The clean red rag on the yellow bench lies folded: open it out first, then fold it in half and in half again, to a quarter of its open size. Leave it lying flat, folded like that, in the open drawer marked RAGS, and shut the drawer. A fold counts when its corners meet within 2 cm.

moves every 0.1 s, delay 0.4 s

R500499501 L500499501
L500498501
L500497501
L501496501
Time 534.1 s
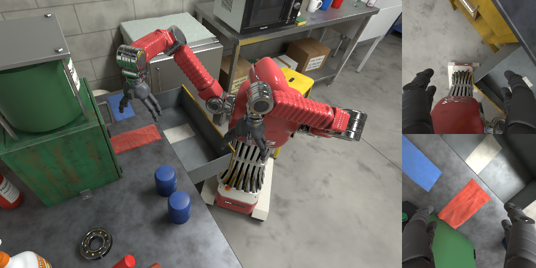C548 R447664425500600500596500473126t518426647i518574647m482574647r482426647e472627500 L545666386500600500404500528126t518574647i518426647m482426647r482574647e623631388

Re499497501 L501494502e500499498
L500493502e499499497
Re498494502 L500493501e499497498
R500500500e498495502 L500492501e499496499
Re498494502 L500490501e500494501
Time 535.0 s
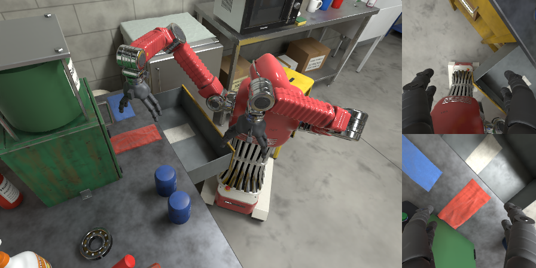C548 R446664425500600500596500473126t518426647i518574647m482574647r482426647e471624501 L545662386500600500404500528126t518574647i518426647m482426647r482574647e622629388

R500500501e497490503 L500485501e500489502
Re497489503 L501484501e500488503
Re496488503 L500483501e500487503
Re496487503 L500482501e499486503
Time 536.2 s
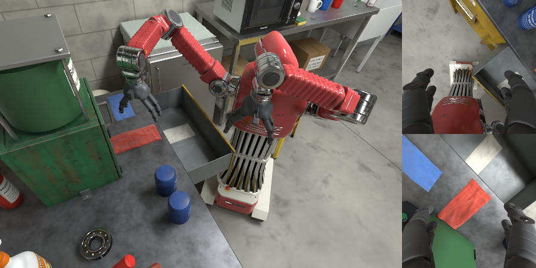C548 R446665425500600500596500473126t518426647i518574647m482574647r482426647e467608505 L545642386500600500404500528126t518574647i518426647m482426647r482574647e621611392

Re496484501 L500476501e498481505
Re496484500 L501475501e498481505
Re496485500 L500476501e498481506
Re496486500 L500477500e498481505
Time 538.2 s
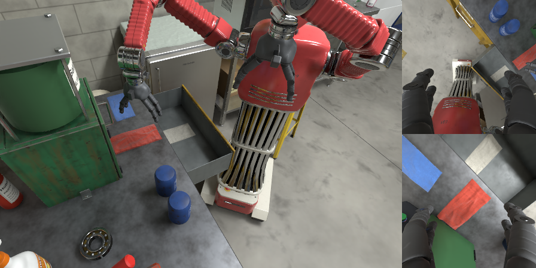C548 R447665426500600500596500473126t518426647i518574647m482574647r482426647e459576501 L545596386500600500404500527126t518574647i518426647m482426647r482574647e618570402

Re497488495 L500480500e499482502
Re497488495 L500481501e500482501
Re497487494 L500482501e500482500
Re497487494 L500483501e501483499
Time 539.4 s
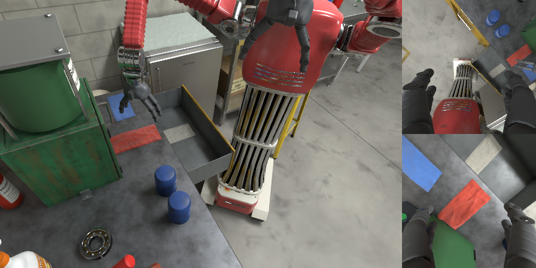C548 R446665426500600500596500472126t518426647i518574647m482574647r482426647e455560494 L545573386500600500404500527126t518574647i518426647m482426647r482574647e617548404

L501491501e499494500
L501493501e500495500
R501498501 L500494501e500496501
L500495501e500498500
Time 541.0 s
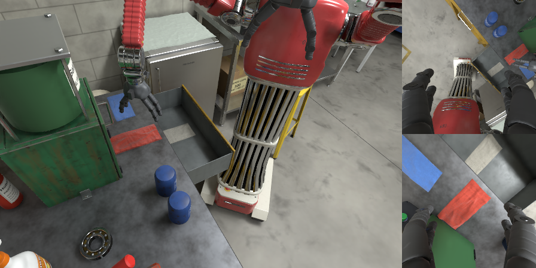C548 R447664426500600500596500473126t518426647i518574647m482574647r482426647e454557492 L545566386500600500404500527126t518574647i518426647m482426647r482574647e616542404

R490495512500507500500e496505516
R489495514500508500500e496506518
R489495515500509501500e496508521
R490496516500510501500e496511522
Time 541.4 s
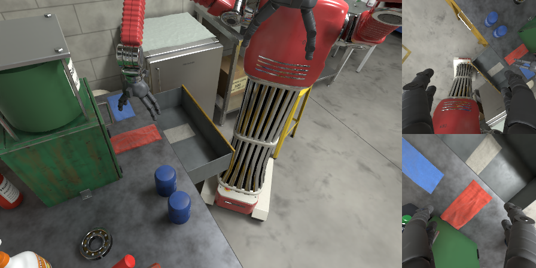C548 R444663428499600500594501467126t518426647i518574647m482574647r482426647e453558496 L545566386500600500404500527126t518574647i518426647m482426647r482574647e616542404

R491497516500511500500e495515522
R492499516501512499500e495517522
R494501515501512499500e496518520
R497503513500512499500e496523520
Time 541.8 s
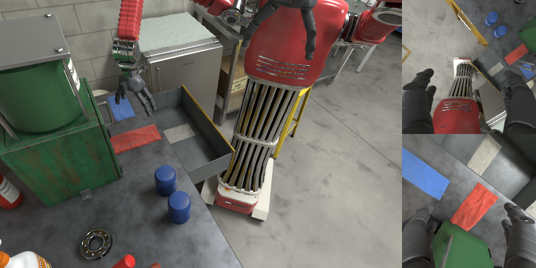C548 R440661434499600500589501455126t518426647i518574647m482574647r482426647e452561505 L545566386500600500404500527126t518574647i518426647m482426647r482574647e616542404

R499505511500512499500e496527519
R502506509501512499500e496530514
R505507505501511498500e497530512
R507508501501510498500e497533506
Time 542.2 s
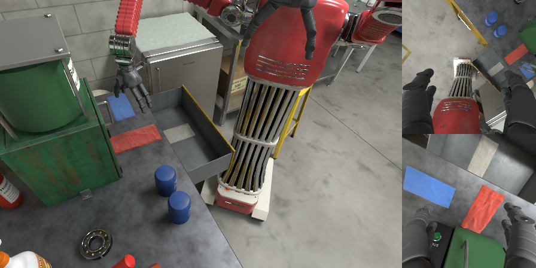C548 R437662440500600500580500440126t518426647i518574647m482574647r482426647e450570515 L545566386500600500404500527126t518574647i518426647m482426647r482574647e616542404

R509508497501509499500e498531504
R511507493501509499500e498532500
R513506490501508499500e499532495 Le500501499
R514505487500507499500e500531493
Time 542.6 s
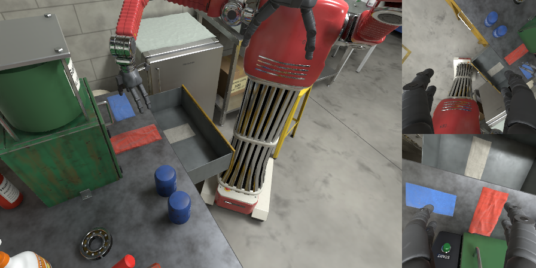C548 R438665443503600500568498427126t518426647i518574647m482574647r482426647e449583520 L545566386500600500404500527126t518574647i518426647m482426647r482574647e616542404

R517503482500506500500e500532487
R517503482501505500500e500527484
R514499481500505501500
R514497482499504501500
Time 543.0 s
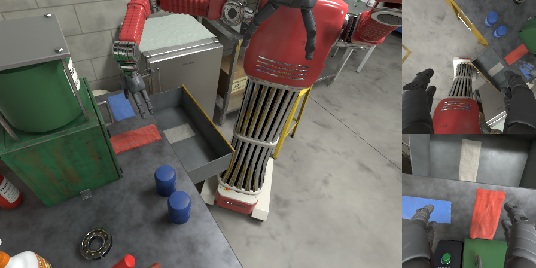C548 R442668440505600501558498419126t518426647i518574647m482574647r482426647e448596519 L545566386500600500404500527126t518574647i518426647m482426647r482574647e616542404

R514496483499503502500e502517483
R512495484500503502500e502513482
R511494484500502502500e501509485
R509495486499502502500
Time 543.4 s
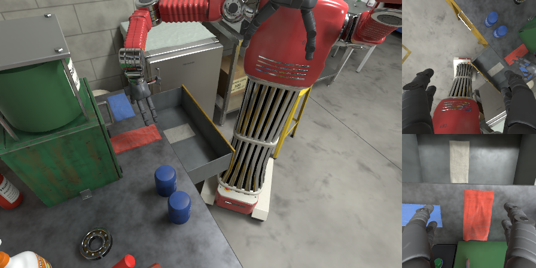C548 R449670431504600501551499414126t518426647i518574647m482574647r482426647e448607512 L545566386500600500404500527126t518574647i518426647m482426647r482574647e616543404

R508495489
R506495493500501501500
R504496495
hold
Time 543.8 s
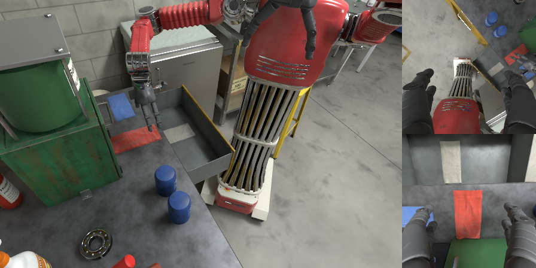C548 R454668424502600501548500412126t518426647i518574647m482574647r482426647e449612505 L545566386500600500404500527126t518574647i518426647m482426647r482574647e616543404

R501499500
hold
hold
hold
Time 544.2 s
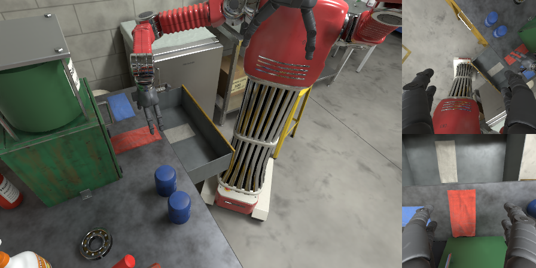C548 R456667420500600500547500412126t518426647i518574647m482574647r482426647e449614502 L545566386500600500404500527126t518574647i518426647m482426647r482574647e616543404

R500498500
hold
R500499500t500504500i500496500m500496500r500504500
R499500500t500507500i500493500m500493500r500507500
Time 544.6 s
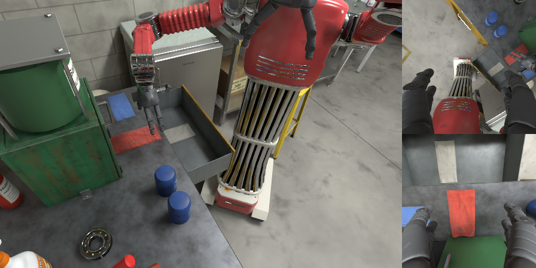C548 R456667420500600500547500412126t518426647i518574647m482574647r482426647e449614502 L545566386500600500404500527126t518574647i518426647m482426647r482574647e616543404

R498501499t500510500i500490500m500490500r500510500
R496503497t500510500i500490500m500490500r500510500
R496503496t500509500i500490500m500490500r500510500
R496503497t500506500i500490500m500490500r500510500
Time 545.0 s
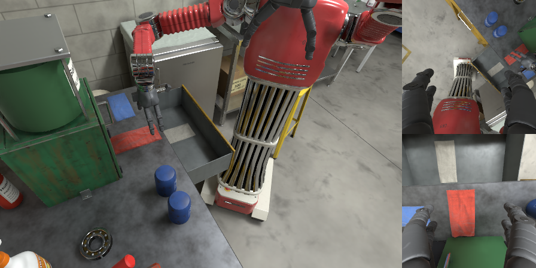C548 R456667420500600500547500412126t518429647i518571647m482571647r482429647e449614501 L545566386500600500404500527126t518574647i518426647m482426647r482574647e616543404

R495503497t500505500i500489500m500489500r500511500
R495504496t500505500i500489500m500489500r500511500
R495504496t500507500i500489500m500489500r500511500
R495503497t500508500i500489500m500489500r500511500
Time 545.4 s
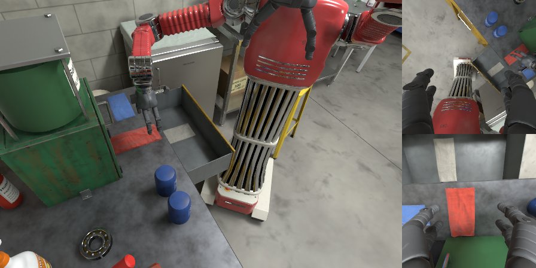C548 R454668419500600501547500412101t518441647i518558647m482558647r482441647e450615500 L545566386500600500404500527126t518574647i518426647m482426647r482574647e616543404

R495503497t500508500i500489500m500489500r500511500
R496503497499500500500t500508500i500489500m500489500r500511500
R496504496t500508500i500488500m500488500r500512500
R495504497t500508500i500488500m500488500r500512500
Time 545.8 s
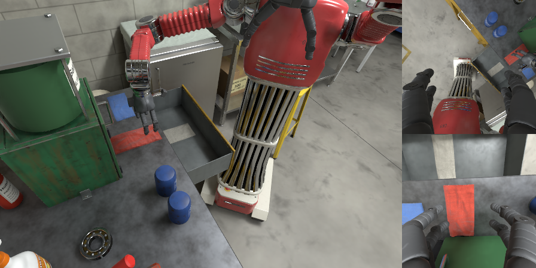C548 R452671417500600500547500412081t518448647i518545647m482545647r482455647e450617498 L545566386500600500404500527126t518574647i518426647m482426647r482574647e616543404

R495503497t500509500i500489500m500489500r500511500
R495503497t500510500i500494500m500494500r500506500
R495504496t500511500i500496500m500496500r500504500
R495504496t500511500
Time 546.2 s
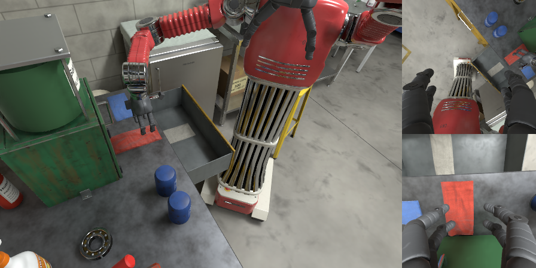C548 R450673415501600500547500412057t518459647i518532647m482532647r482468647e451618497 L545566386500600500404500527126t518574647i518426647m482426647r482574647e616543404

R495504497t500504499i500492498m500492498r500508498
R495504497t500510496i500483494m500483494r500517494
R495506496t500502500i500501500m500501500r500499500
R494510495
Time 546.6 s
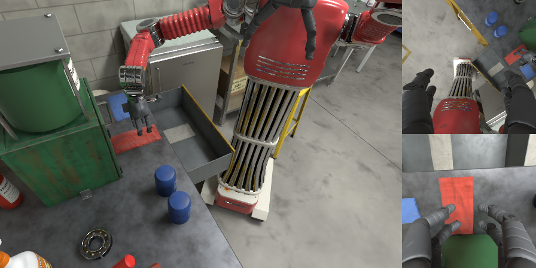C548 R448675413501600500547500412036t518471647i518524647m482524647r482476647e451619495 L545566386500600500404500527126t518574647i518426647m482426647r482574647e616543404

R494511496
R496509497
R498505498
hold
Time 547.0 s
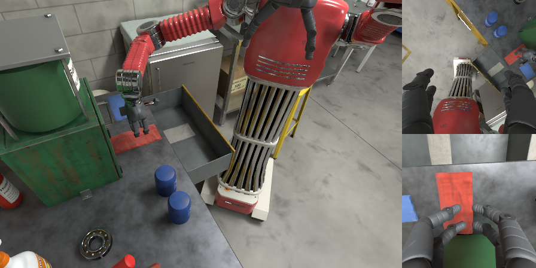C548 R445678411501600500547500412021t518479646i518516645m482516645r482484645e452621493 L545566386500600500404500527126t518574647i518426647m482426647r482574647e616543404

hold
hold
hold
hold
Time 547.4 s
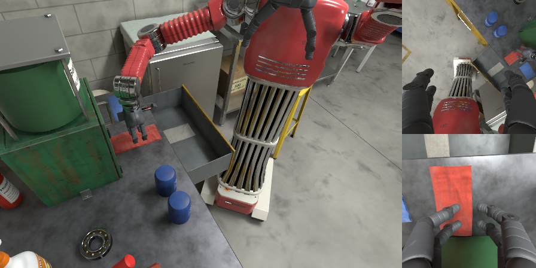C548 R443682410501600500547500412029t518477647i518522647m482522647r482478647e453623492 L545566386500600500404500527126t518574647i518426647m482426647r482574647e616543404

R501497502
hold
R500498501
hold
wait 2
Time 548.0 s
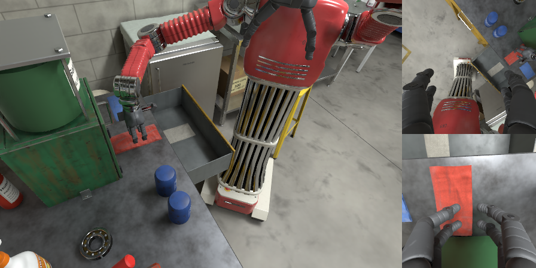C548 R443682410500600500547500412029t518477647i518522647m482522647r482477647e453622492 L545566386500600500404500527126t518574647i518426647m482426647r482574647e616543404

R499501501
R499503501499499500500
R499504501
R498504501
R499504501
R499504501
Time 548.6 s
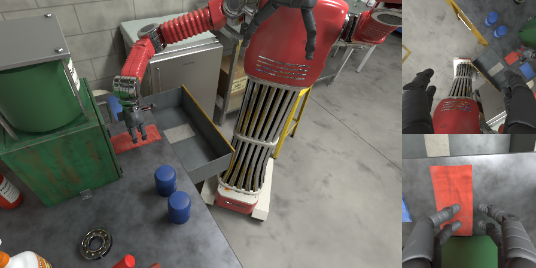C548 R443683410500600499547499412029t518477647i518522647m482523647r482477647e453622492 L545566386500600500404500527126t518574647i518426647m482426647r482574647e616543404

R499504502500499500500
R499505502
R499504501
R499504500
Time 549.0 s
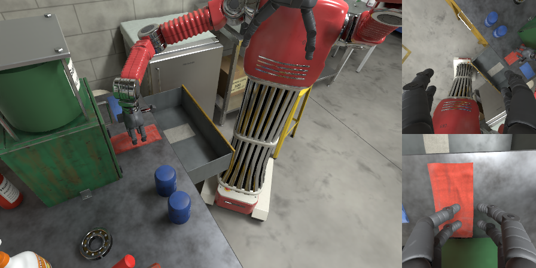C548 R442685410500600499548499412029t518477647i518522647m482523647r482477647e453623492 L545566386500600500404500527126t518574647i518426647m482426647r482574647e616543404

R499504501
R500504501499500500500
R500503501
R500503501
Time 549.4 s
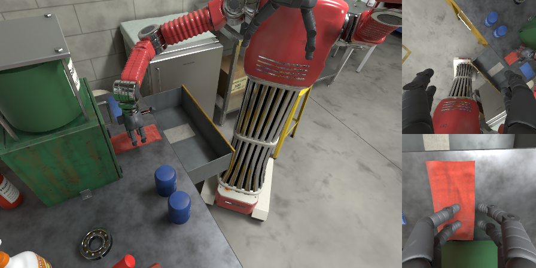C548 R442688411500600499548499412029t518477647i518522647m482523647r482477647e453624492 L545566386500600500404500527126t518574647i518426647m482426647r482574647e616543404

R500504501
R500504501
R500503501
R500502501
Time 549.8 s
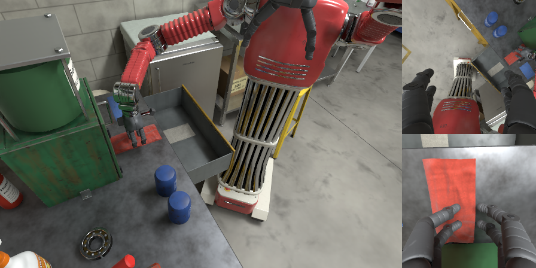C548 R442690411500600498548498412029t518477647i518522647m482523647r482477647e453625493 L545566386500600500404500527126t518574647i518426647m482426647r482574647e616543404

R500501500
R500501500
R500501500
R500501501
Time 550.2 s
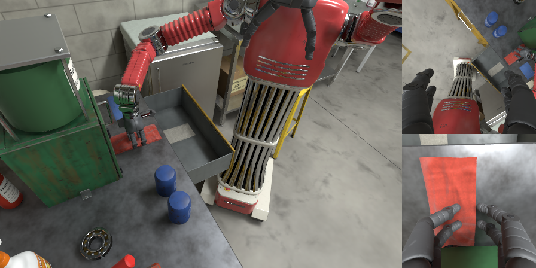C548 R441692411501600498548498412029t518477647i518522647m482523647r482477647e454625493 L545566386500600500404500527126t518574647i518426647m482426647r482574647e616543404

R501501501
R501501501
R500501500
R500501500
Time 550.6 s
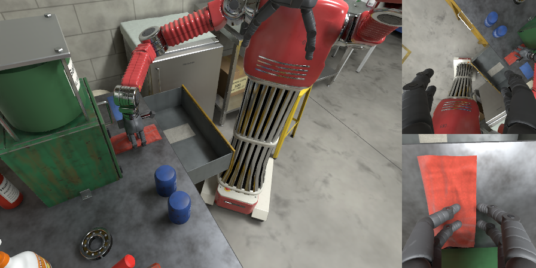C548 R441693411501600498548498412029t518477647i518522647m482523647r482477647e454626492 L545566386500600500404500527126t518574647i518426647m482426647r482574647e616543404

hold
R500501501
R500501501
R500499501
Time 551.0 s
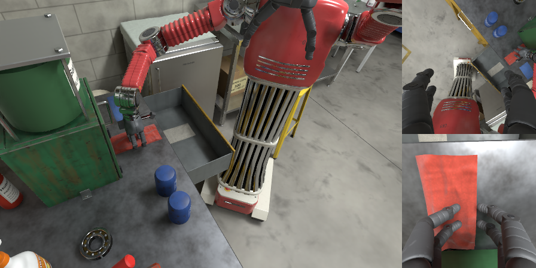C548 R441694411501600498548498412029t518477647i518522647m482523647r482477647e454626492 L545566386500600500404500527126t518574647i518426647m482426647r482574647e616543404

Rr500499500
hold
hold
hold
hold
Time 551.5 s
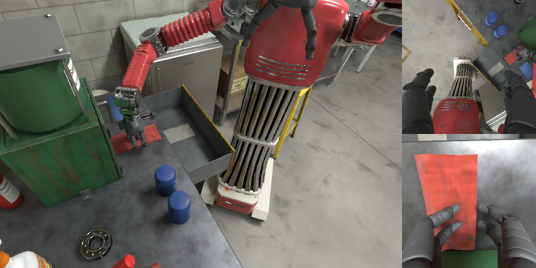C548 R441694411500600498548498412029t518477647i518522647m482523647r482478646e454626492 L545566386500600500404500527126t518574647i518426647m482426647r482574647e616543404

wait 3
R501500500r500499501
Rt500499500
hold
R500500501r500499500
hold
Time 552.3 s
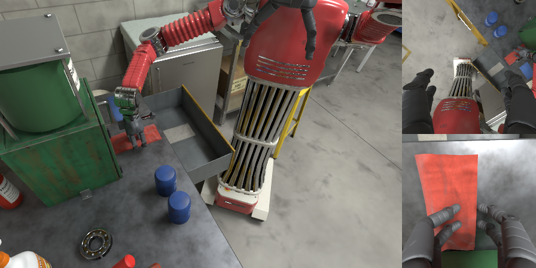C548 R441694411500600498548498412029t518477647i518522647m482523647r482477646e454626492 L545566386500600500404500527126t518574647i518426647m482426647r482574647e616543404

hold
Ri500499500m500499500
Rt500504500i500496500m500496500r500503500
Rt500505500i500495500m500495500r500505500
Rt500505500
Rt500507498i500489497m500489497r500510497
Rt500517493i500474489m500474489r500525490
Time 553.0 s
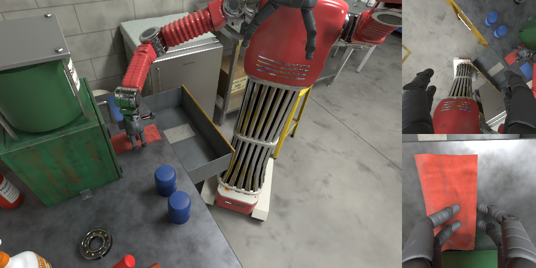C548 R441694411500600498548498412029t518477647i518522647m482522647r482477646e454626492 L545566386500600500404500527126t518574647i518426647m482426647r482574647e616543404

Rt500521490i500469484m500469484r500530485
Rt500512495i500484492m500484492r500516493
Rt500506499i500492497m500491497r500509497
Rt500503500i500496499m500495499r500505499
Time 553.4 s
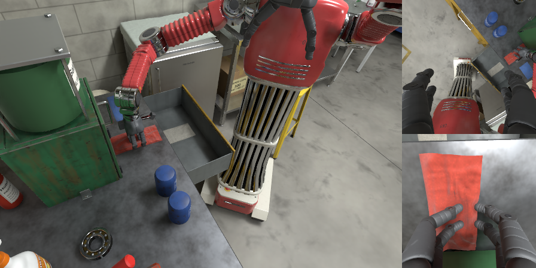C548 R441694411500600498548498412012t518485645i518513645m482513645r482486645e454626492 L545566386500600500404500527126t518574647i518426647m482426647r482574647e616543404

Rt500501500i500498500m500497500r500502500
Rt500500501i500499500m500499500r500501500
Rt500499501i500501501m500500501r500500501
Rt500499501i500502502m500502501r500498501
Rt500501500i500498500m500498500r500502500
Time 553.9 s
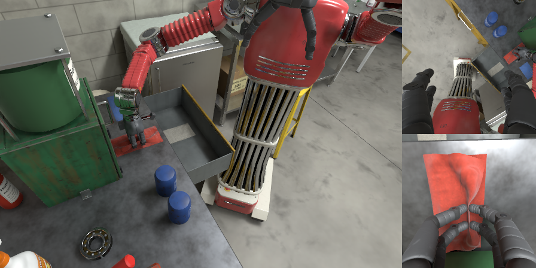C548 R441695411501600498548498412001t518490645i518507644m482507644r482491644e454626492 L545566386500600500404500527126t518574647i518426647m482426647r482574647e616543404

R500497500t500511495i500484493m500484492r500516493
R501494500501500500500t500522488i500470481m500470481r500530482
R504493497t500528482i500462471m500462471r500538472
R508493492501499501500r500538472
R511495488
R513497485m500462472
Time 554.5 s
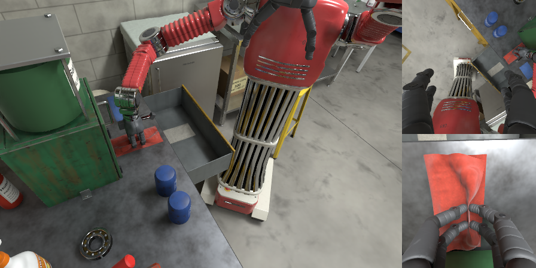C548 R441694411501600499548499412000t518491645i518507645m482507644r482492644e454626492 L545566386500600500404500527126t518574647i518426647m482426647r482574647e616543404

R514499485
R515498484
R515497483500499500500
R514497484
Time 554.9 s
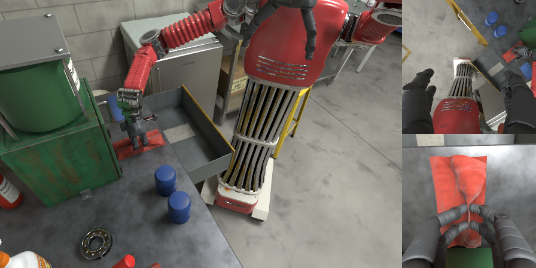C548 R446692405500600500549500413000t518492644i518507644m482507644r482492644e456628487 L545566386500600500404500527126t518574647i518426647m482426647r482574647e616543404

R514496485
R511494489
R505487497
R499481505
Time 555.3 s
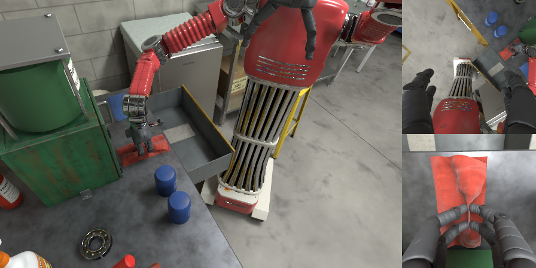C548 R452692398500600500550500413000t518492644i518507644m482507644r482492644e459630480 L545566386500600500404500527126t518574647i518426647m482426647r482574647e616543404

R496482509
R496486509
R497492506
hold
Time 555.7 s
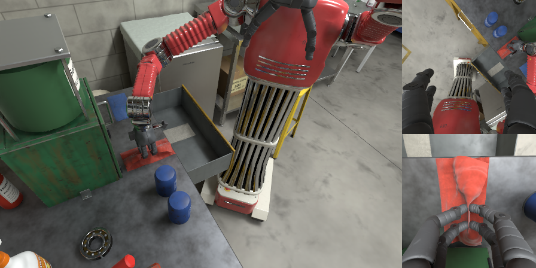C548 R454687396499600500550500413000t518492644i518507644m482507644r482492644e459629478 L545566386500600500404500527126t518574647i518426647m482426647r482574647e616543404

hold
hold
R498495506499499499500
R494493511498499498500
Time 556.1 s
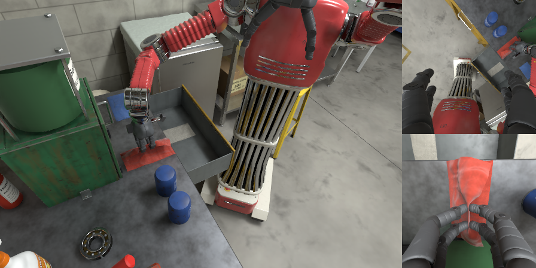C548 R453683398500600500550500413000t518492644i518507644m482507644r482492644e457627480 L545566386500600500404500527126t518574647i518426647m482426647r482574647e616543404

R490492517497500498500
R488492522495500497500
R486493525493500495500
R486497526492500495500
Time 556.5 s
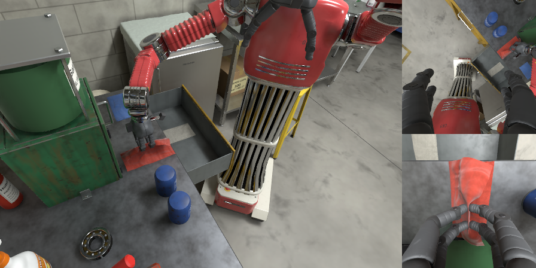C548 R452682400501600499551498414000t518492644i518507644m482507644r482492644e456626483 L545566386500600500404500527126t518574647i518426647m482426647r482574647e616543404

R486500526491500495500
R487503525491500495500
R487507524491500494500
R488510522491500494500
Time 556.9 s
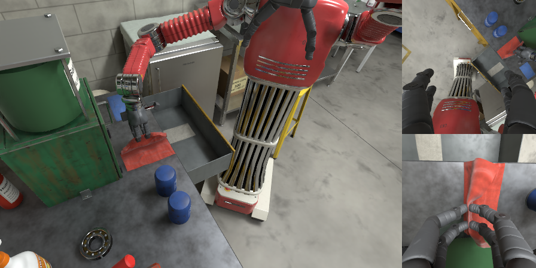C548 R446680410507599489550487414000t518492644i518507644m482507644r482492644e452621498 L545566386500600500404500527126t518574647i518426647m482426647r482574647e616543404

R488514520490500494500
R491517517490500494500
R493516513491500495500
R495512508493500497500
